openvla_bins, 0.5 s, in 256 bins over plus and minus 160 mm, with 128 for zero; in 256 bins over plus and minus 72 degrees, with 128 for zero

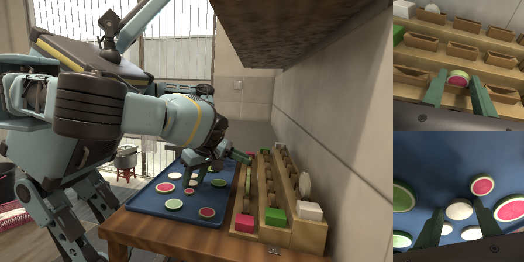R -11 159 648, -24 86 46, -78 11 -62, 47. L 194 110 788, 89 42 -17, -27 19 -94, 36. Base. Camera 310, 3 -98 -21

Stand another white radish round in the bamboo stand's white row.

130 118 126 126 127 126 89 120 124 130 128 128 129 102 128 128 128
